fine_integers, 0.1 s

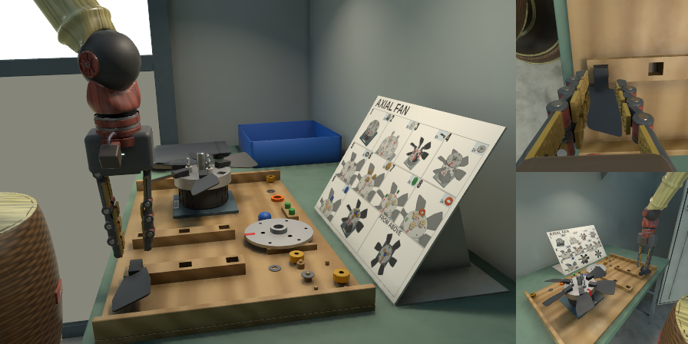R 373 -222 94, 0 8 -100, 100 -8 0, 31. Base. Camera 416 -909 387, 23 93 -28, 97 -24 -3
37320,-22202,9399,-22605,-20944,-922,3123,0,0,0

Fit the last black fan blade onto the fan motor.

37313,-22157,7908,-22600,-20937,-926,2823,-4,5,1
